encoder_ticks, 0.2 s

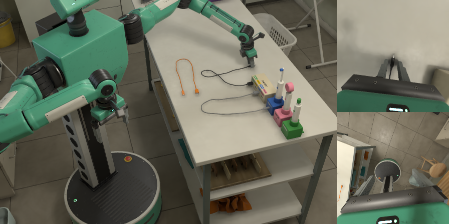R joints 112 49 -89 119 -68 98 -108, 462 -196 363, 0 0 -100, 0 -100 0, 110. L joints 97 98 -124 80 82 -54 47, 365 819 23, 11 21 -97, 86 -51 -1, 28. Torso joints 706. Base. Camera 1314 -726 1345, -53 50 -68, 72 69 -6
3325,2606,1038,3402,1270,3167,817,110,3154,3167,642,2959,2984,1433,2578,28,706,0,0,2048

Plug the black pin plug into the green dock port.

3325,2606,1038,3403,1271,3167,817,110,3145,3159,629,2952,2995,1455,2574,28,706,0,0,2048
